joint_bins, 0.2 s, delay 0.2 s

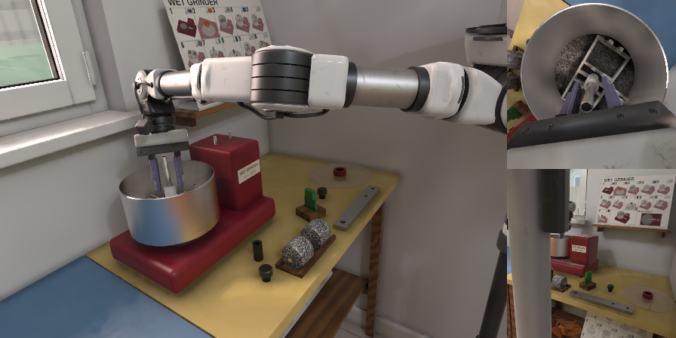R joints -28 101 102 61 83 98 -146, 868 35 186, -12 24 -96, 90 43 0, 38. Torso joints 643. Base. Camera 447 638 498, 31 -87 -38, -95 -30 -8

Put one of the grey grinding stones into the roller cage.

129 134 125 125 125 134 131 88 128 128 128 128
